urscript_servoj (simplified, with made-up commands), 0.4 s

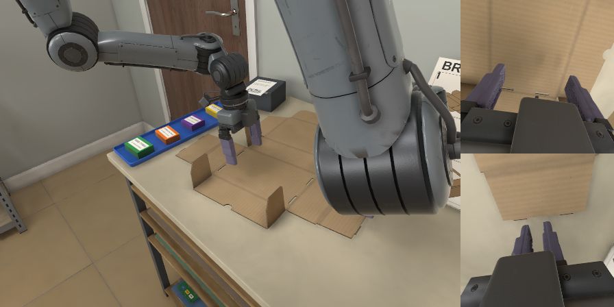R joints 0 22 -13 81 -55 -67 -28, 366 -287 48, 0 -5 -100, 100 7 0, 20. L joints 12 11 -39 78 -59 -64 6, 358 37 72, 0 -14 -99, -100 -1 0, 94. Torso joints 618. Base. Camera -183 -434 560, 59 57 -57, 65 -76 -8
right: servoj([-0.0032, 0.3863, -0.2189, 1.4103, -0.9648, -1.1661, -0.4811])
right: rq_move(201)
left: servoj([0.2143, 0.1892, -0.6825, 1.3596, -1.0323, -1.1094, 0.1082])
left: rq_move(1)
set_torso([0.618])
set_base([0.000, 0.000, 0.0000])

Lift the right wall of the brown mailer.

right: servoj([0.0763, 0.4245, -0.3438, 1.2428, -0.7952, -1.0521, -0.5904])
left: servoj([0.3263, 0.1044, -0.8567, 1.0433, -0.7369, -0.9417, -0.0702])
set_base([0.000, 0.000, -0.0002])
